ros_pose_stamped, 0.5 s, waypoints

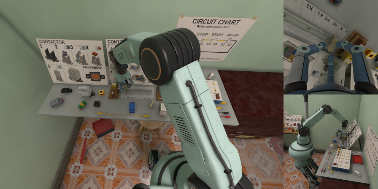R 460 344 61, 0 0 -100, 0 100 0, 37, tips 0 -23 146, 21 12 146, -29 16 147. Base. Camera 39 213 673, 51 2 -86, 4 -100 0
pose: {position: {x: 0.4597, y: 0.3437, z: 0.0610}, orientation: {x: -0.002, y: -1.000, z: 0.000, w: 0.002}}
gripper: {position: 0.0375}
thumb: {thumb_x: 0.0000, thumb_y: -0.0230, thumb_z: 0.1464}
index: {index_x: 0.0211, index_y: 0.0120, index_z: 0.1464}
middle: {middle_x: -0.0285, middle_y: 0.0164, middle_z: 0.1466}
base: {forward: 0.0000, left: 0.0000, turn_left: 0.000}

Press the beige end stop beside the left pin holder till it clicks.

pose: {position: {x: 0.4597, y: 0.3437, z: 0.0543}, orientation: {x: -0.002, y: -1.000, z: 0.000, w: 0.003}}
gripper: {position: 0.0236}
thumb: {thumb_x: 0.0000, thumb_y: -0.0197, thumb_z: 0.1464}
index: {index_x: 0.0170, index_y: 0.0096, index_z: 0.1464}
middle: {middle_x: -0.0196, middle_y: 0.0110, middle_z: 0.1464}
base: {forward: -0.0001, left: 0.0001, turn_left: 0.000}
